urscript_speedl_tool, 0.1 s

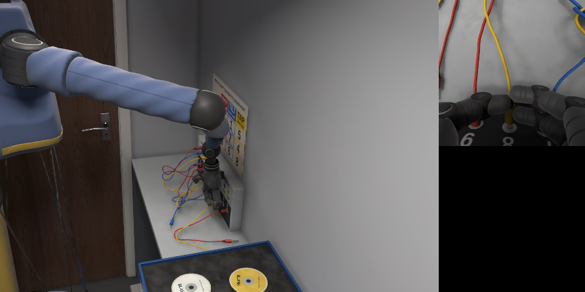R 35 1070 1560, 8 100 -3, -32 5 95, 0, tips 0 -13 159, 15 6 159, -15 12 161. Base. Camera 1144, 3 45 89, 100 -6 0

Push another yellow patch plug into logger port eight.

speedl(in_tool([-0.030, -0.001, 0.001, 0.00, 0.00, 0.00]), a=5)
rq_move(255)
set_thumb([0.000, 0.000, 0.000])
set_index([0.000, 0.000, 0.000])
set_middle([0.000, 0.000, 0.000])
set_base([0.000, 0.000, 0.00])
